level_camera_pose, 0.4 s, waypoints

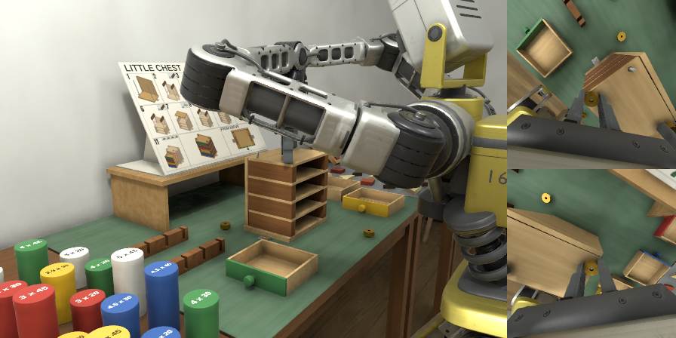R 100 186 1072, 0 100 0, -3 0 100, 23. L 73 188 902, 0 100 0, -3 0 100, 25. Base. Camera 383, 0 23 97, 100 0 0
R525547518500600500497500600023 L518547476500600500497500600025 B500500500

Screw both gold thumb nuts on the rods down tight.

R525547518500600499578500563000 L518547476500600500578500563000
